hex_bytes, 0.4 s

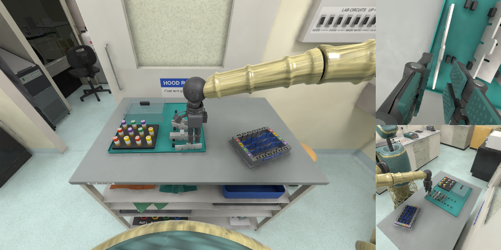R 26 464 443, 0 100 0, -3 0 100, 24. Head 11 42. Camera 554, 0 66 75, 100 0 0

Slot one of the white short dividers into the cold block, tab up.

92B7EB84080680A707C91800800
